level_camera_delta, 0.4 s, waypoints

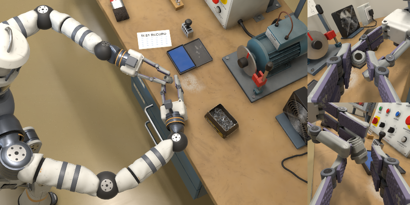R 78 1526 803, -8 11 99, 95 -30 11, 38. L 52 1500 817, 91 8 -41, -41 35 -84, 23. Camera 1601, 1 90 43, 100 -1 0

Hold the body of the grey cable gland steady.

R500500500500500500464 L500500500500500500490
